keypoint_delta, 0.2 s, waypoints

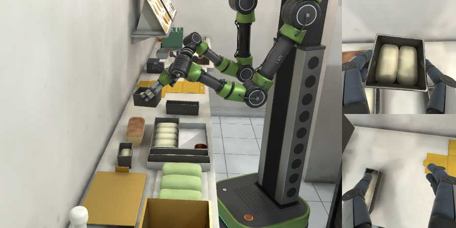R 0 588 1759, -56 82 -11, -19 0 98, 119, tips 0 -69 146, 12 68 147, -12 68 147. L -97 575 1538, -70 70 14, 20 0 98, 102, tips 0 59 146, 12 -61 147, -12 -60 147. Base. Camera 726, 0 41 91, 100 -1 0

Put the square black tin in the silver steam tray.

R500500500i500500500m500500500 L555481470491499478506500506t500472500i500527501m500527501 B500500500
